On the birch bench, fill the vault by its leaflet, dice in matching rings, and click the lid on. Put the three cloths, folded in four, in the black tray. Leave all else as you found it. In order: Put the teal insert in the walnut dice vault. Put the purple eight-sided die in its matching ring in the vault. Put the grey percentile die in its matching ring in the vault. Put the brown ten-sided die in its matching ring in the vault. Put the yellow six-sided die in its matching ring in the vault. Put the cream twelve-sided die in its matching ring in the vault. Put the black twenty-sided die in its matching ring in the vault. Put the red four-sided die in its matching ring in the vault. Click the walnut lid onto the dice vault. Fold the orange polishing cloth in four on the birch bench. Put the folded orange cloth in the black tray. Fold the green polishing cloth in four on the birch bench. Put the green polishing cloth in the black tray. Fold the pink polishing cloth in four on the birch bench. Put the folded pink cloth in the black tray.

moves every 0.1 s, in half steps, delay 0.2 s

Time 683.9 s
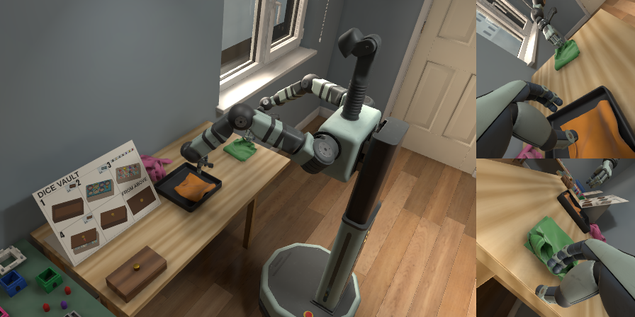C538 R541793666492599489440486421029t512518604i520560605m505560605r492534556e604707665 L483763565502600508474508404040t513487605i520434605m505434606r492466555e517672527

L503498500
R508498504 L510498510500502500500
R511496509 L517500525500506500500
R516494516500502500500 L525500539498508501500
R517492517 L529500548498508501500
R518488515500504500500 L532500553498508501500
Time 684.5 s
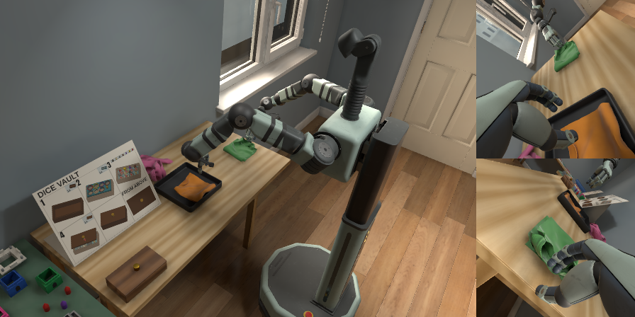C538 R541793667492599489440487421029t512518604i520560605m505560605r492534556e605707665 L484763568503600508472508404040t513487605i520434605m505434606r492466555e518672528

R517482510500506500500 L532502553500510500500
R515478507502508499500 L531502551500510500500
R512476504502510499500 L530502550500508500500
R511474502502510499500 L533502550500508500500
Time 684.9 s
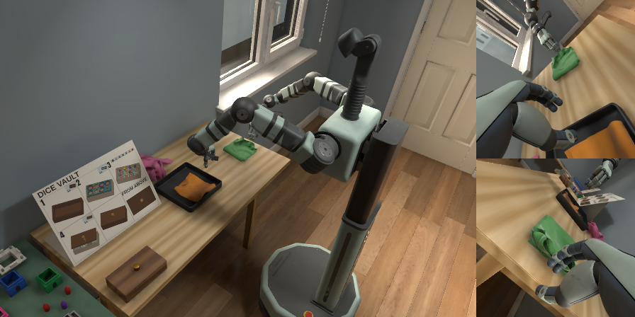C538 R545790670492599490437487423029t512518604i520560605m505560605r492534556e607704667 L490764579503600507466507406040t513487605i520434605m505434606r492466555e520671536

R511474502502510499500 L531502551500510500500
R511474502502510499500 L530502553500510503500
R513476501502512499500 L528504551500510503500
R513476501500512500500 L528508551500508500500
